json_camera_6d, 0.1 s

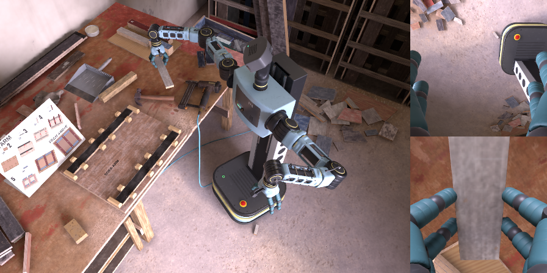R -282 -457 2138, 4 67 74, -93 29 -21, 43, tips 19 -29 130, 19 30 131, -19 30 131, -19 -29 131. L 257 259 1460, 1 59 81, -52 -69 51, 112, tips 19 66 131, 19 -66 131, -19 -66 131, -19 66 131. Base. Camera 2382, -1 -59 -81
{"right": {"position": [-0.282, -0.457, 2.138], "rotation": [0.358, 0.684, -0.636, -0.933, 0.293, -0.210], "gripper": 0.043, "thumb": [0.019, -0.029, 0.130], "index": [0.019, 0.030, 0.131], "middle": [-0.019, 0.030, 0.131], "ring": [-0.019, -0.029, 0.131]}, "left": {"position": [0.257, 0.259, 1.460], "rotation": [-0.856, 0.421, -0.299, -0.517, -0.688, 0.509], "gripper": 0.112, "thumb": [0.019, 0.066, 0.131], "index": [0.019, -0.066, 0.131], "middle": [-0.019, -0.066, 0.131], "ring": [-0.019, 0.066, 0.131]}, "base": [0.000, 0.000, 0.000]}

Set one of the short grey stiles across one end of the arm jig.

{"right": {"position": [-0.284, -0.454, 2.135], "rotation": [0.358, 0.683, -0.636, -0.933, 0.295, -0.208], "gripper": 0.028, "thumb": [0.019, 0.004, 0.117], "index": [0.019, -0.020, 0.101], "middle": [-0.019, -0.019, 0.101], "ring": [-0.019, 0.019, 0.103]}, "left": {"position": [0.256, 0.263, 1.459], "rotation": [-0.856, 0.423, -0.297, -0.517, -0.690, 0.507], "gripper": 0.112, "thumb": [0.019, 0.066, 0.131], "index": [0.019, -0.066, 0.131], "middle": [-0.019, -0.066, 0.131], "ring": [-0.019, 0.066, 0.131]}, "base": [0.034, 0.002, 0.073]}
